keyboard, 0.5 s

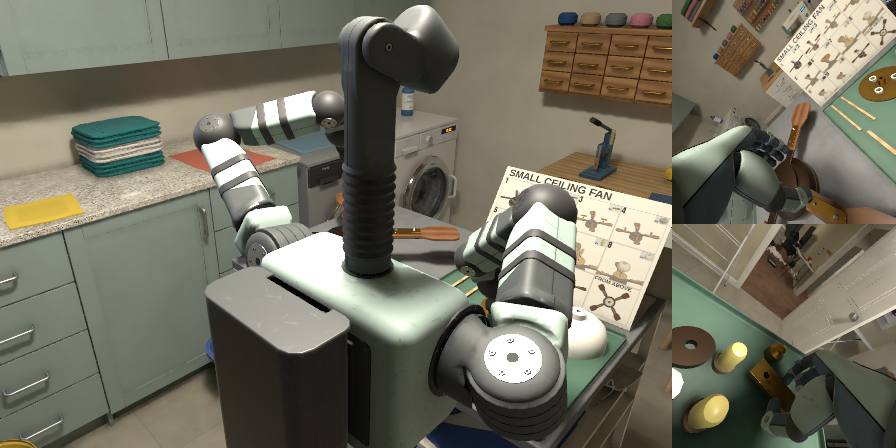R 346 695 761, 1 100 0, 28 0 -96, 12, tips 14 21 91, 14 55 92, 5 37 54, -8 35 49. L 78 430 1079, 0 100 0, -60 0 -80, 48, tips 13 -9 104, 17 -70 106, 4 -70 105, -10 -71 103. Base. Camera 712, -1 42 91, 100 1 0

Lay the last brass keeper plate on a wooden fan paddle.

R> d67 r62 s21 q8 x12 middle 0 1 -1 ring 0 1 -1
